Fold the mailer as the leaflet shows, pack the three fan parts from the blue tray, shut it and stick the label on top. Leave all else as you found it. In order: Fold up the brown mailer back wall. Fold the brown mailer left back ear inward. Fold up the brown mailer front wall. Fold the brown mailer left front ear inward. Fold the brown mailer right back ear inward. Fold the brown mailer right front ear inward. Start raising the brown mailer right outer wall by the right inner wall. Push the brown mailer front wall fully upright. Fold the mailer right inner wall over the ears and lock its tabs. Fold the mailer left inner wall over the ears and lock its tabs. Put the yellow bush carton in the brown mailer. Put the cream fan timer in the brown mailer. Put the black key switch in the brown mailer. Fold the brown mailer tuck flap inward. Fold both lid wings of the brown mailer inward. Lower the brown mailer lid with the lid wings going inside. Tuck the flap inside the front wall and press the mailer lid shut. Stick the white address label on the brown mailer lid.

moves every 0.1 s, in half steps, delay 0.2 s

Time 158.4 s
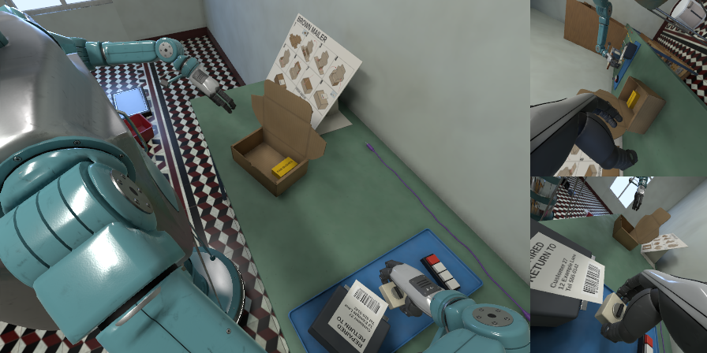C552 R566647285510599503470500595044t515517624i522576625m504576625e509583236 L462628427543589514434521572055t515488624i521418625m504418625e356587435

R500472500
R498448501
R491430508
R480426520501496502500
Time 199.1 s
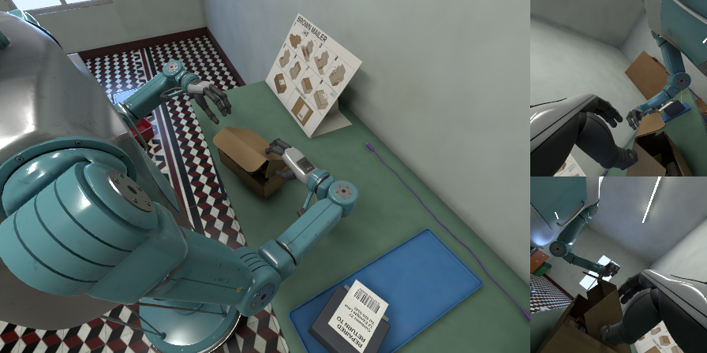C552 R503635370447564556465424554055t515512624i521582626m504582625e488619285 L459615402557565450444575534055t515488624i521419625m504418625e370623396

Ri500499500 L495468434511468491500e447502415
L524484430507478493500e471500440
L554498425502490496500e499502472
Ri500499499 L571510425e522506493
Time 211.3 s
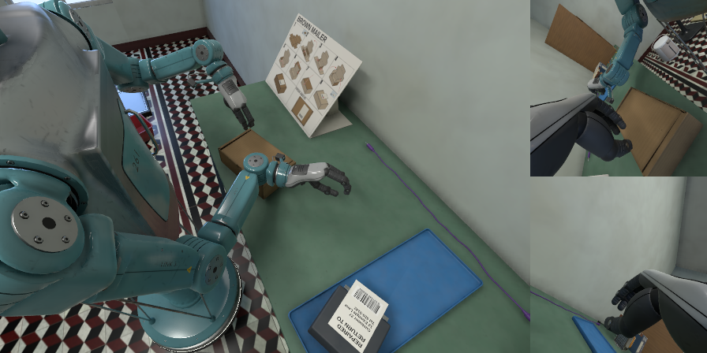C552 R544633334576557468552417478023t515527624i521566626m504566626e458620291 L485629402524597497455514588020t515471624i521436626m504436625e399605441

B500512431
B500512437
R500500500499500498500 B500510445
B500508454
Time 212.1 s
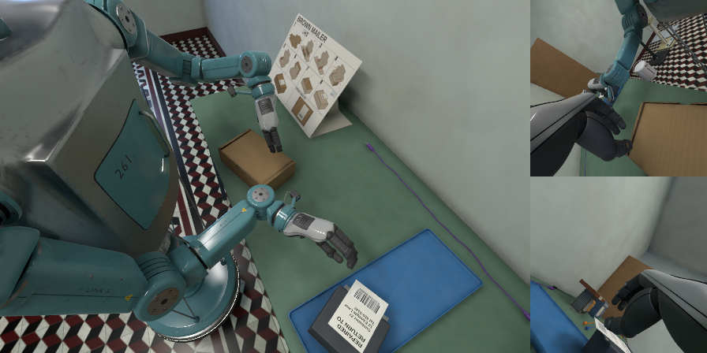C552 R537633297562556445542417463023t515527624i521566626m504566626e442620283 L503629380522597490485514598020t515471624i521436626m504436625e434605444

hold
hold
hold
R502524499e512496492
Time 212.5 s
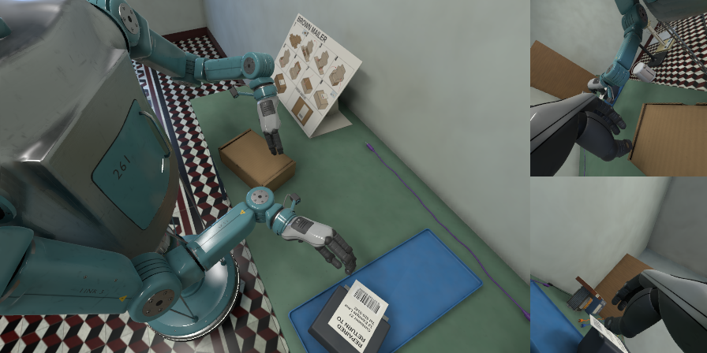C552 R537633297562556445542417463023t515527624i521566626m504566626e442620283 L503629380522597490485514598020t515471624i521436626m504436625e434605444

R506550494e526490488
R517556482e532486486
R527546473e534484490
R533528469e535482487
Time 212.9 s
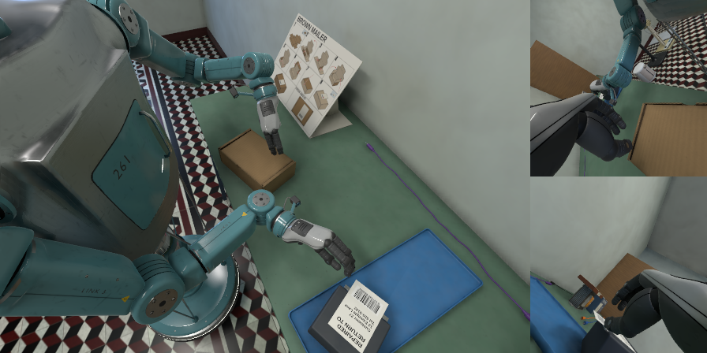C552 R538639296562556445542417463023t515527624i521566626m504566626e446619281 L503629380522597490485514598020t515471624i521436626m504436625e434605444

R534510471e527486487
R529502474e520490490
R522500479
R514498489
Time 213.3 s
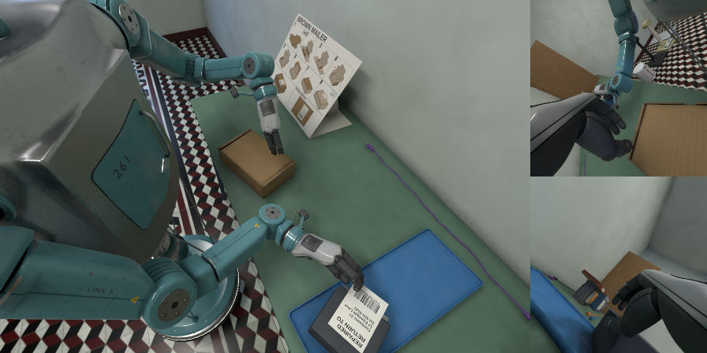C552 R544644290562556445542417463023t515527624i521566626m504566626e452616279 L503629380522597490485514598020t515471624i521436626m504436625e434605444

hold
hold
R500500500
hold
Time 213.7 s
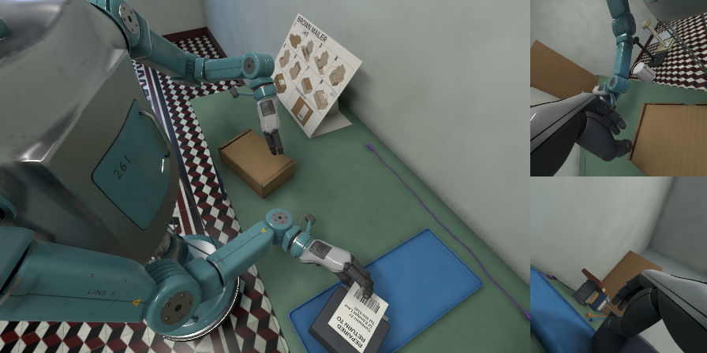C552 R547644288562556445542417463023t515527624i521566626m504566626e453615279 L503629380522597490485514598020t515471624i521436626m504436625e434605444

Rt500505500i500494500m500494500
hold
Rt500505500i500494500m500494500
Rt500505500i500494500m500494500
Rt500504500i500494500m500494500
Rt500505500i500494500m500494500
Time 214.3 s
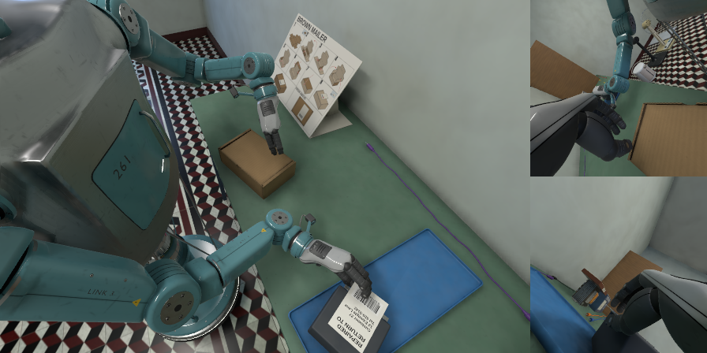C552 R547644288562556445542417463012t515532624i521560626m504560626e453615279 L503629380522597490485514598020t515471624i521436626m504436625e434605444

Rt500505500i500493499m500496499
Rt500505500i500498499m500499499
Rt500505500
Rt500501499i500497499m500497499
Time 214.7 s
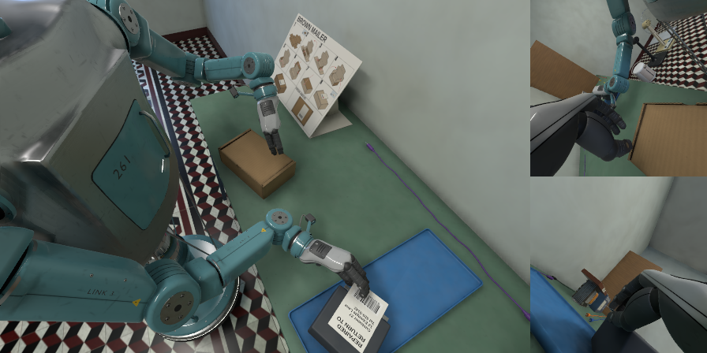C552 R547644288562556445542417463002t515538625i521554626m504555626e453615279 L503629380522597490485514598020t515471624i521436626m504436625e434605444

Rt500504498i500494499m500496499
Rt501508497i499491498m500494498
R498498501t501510497i499491497
R497488499t501509497
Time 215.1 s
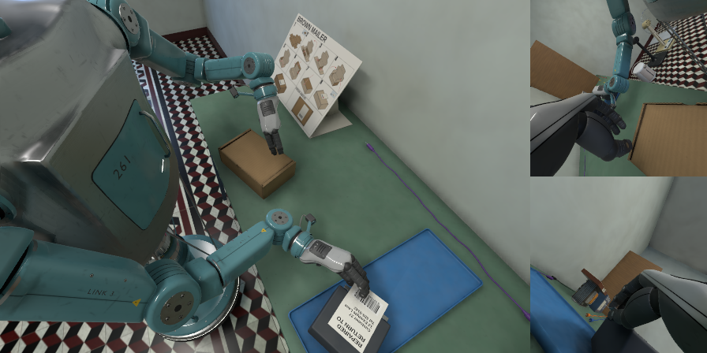C552 R547644288562556445542417463000t515540624i522554626m504555626e453615279 L503629380522597490485514598020t515471624i521436626m504436625e434605444

R496478498
R492470495
R491466494
R493464493t500508497
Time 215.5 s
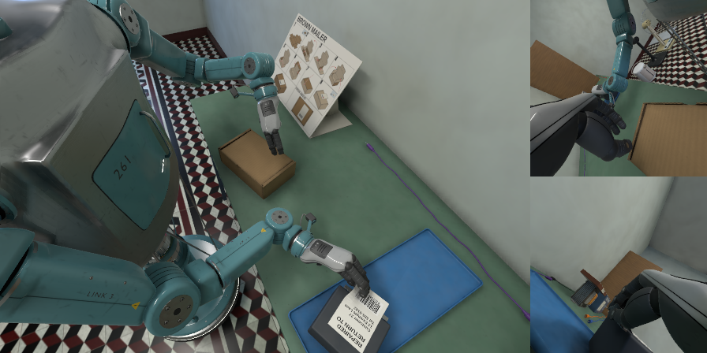C552 R547640287562556445542417463000t516541624i521553626m504552625e452616276 L503629380522597490485514598020t515471624i521436626m504436625e434605444

R493460490
R491458489
R490456488
R490450488
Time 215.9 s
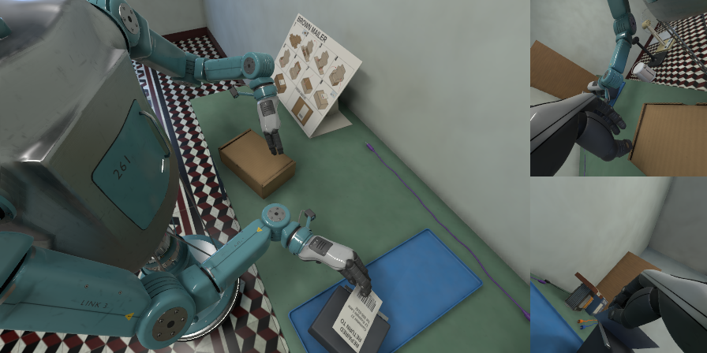C552 R545632285562556445542417463000t515541624i521552626m504552625e450616271 L503629380522597490485514598020t515471624i521436626m504436625e434605444

R491448489
R493448493
R497460495
R499480498
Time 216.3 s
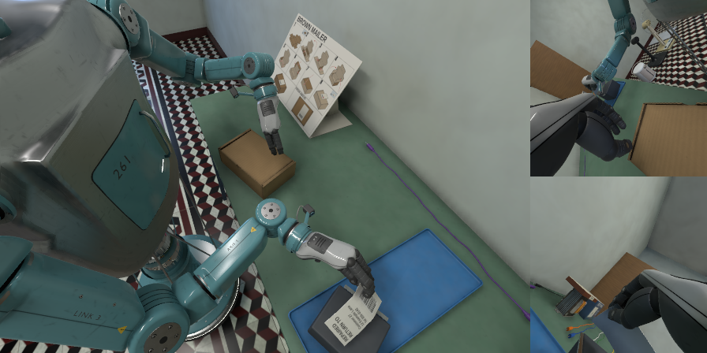C552 R543621283562556445542417463000t515541624i521552626m504552625e449617267 L503629380522597490485514598020t515471624i521436626m504436625e434605444

R500494500
hold
hold
B500500501
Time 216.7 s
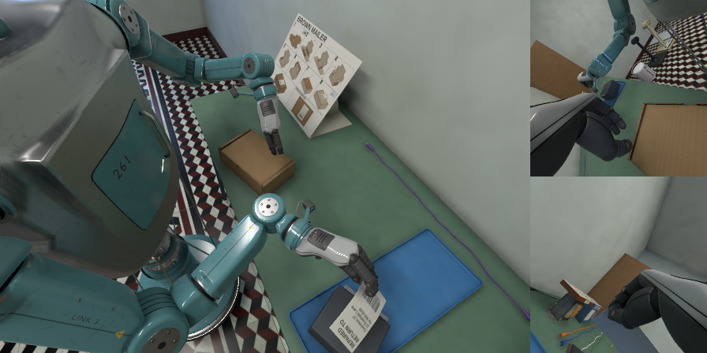C552 R542619283562556445542417463000t515541624i521552626m504552625e450616267 L503629380522597490485514598020t515471624i521436626m504436625e434605444

B500500507
B500500517
B500500530
B499500542
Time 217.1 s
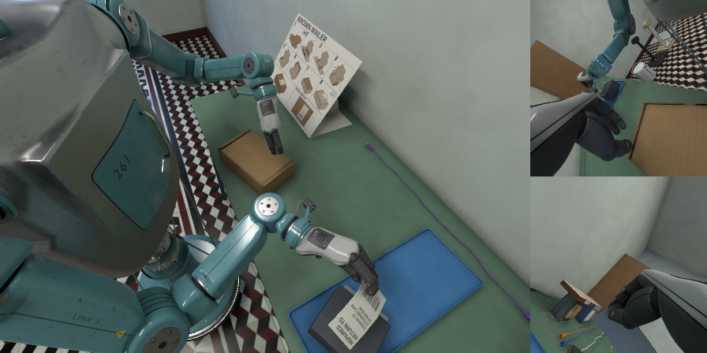C552 R544619286563556446543417464000t515541624i521552626m504552625e451616268 L502629382522597490483514598020t515471624i521436626m504436625e431605445

B499500552
B499499561
B500499568
B500500573
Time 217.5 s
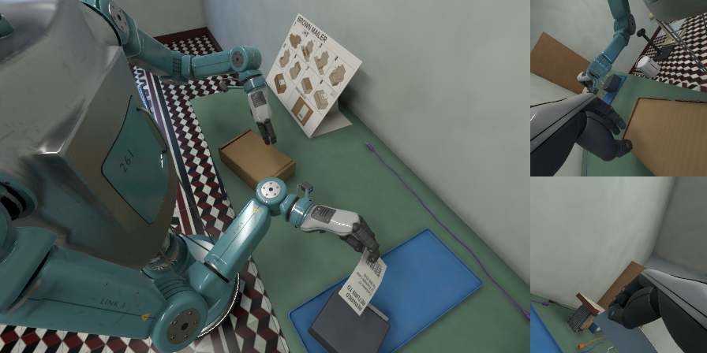C552 R549619308571556456548417471000t515541624i521552626m504552625e461616276 L493629397524597494469514594020t515471624i521436626m504436625e414605448

B499500576
B499500577
B499499575
B499499571
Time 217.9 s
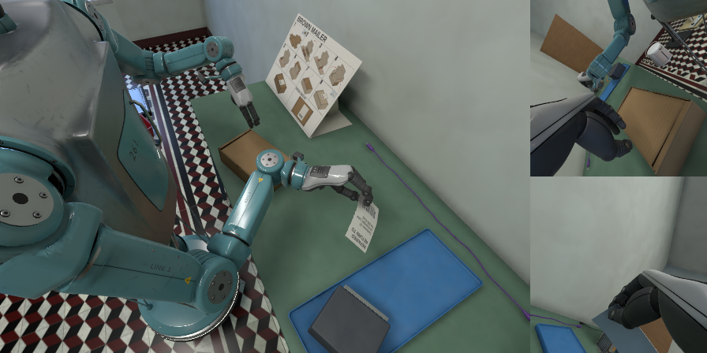C552 R551619338578556471552417481000t515541624i521552626m504552625e472616291 L479629414525597498451514586020t515471624i521436626m504436625e388605448

B499500565
B500500558
B500500549
B500500539
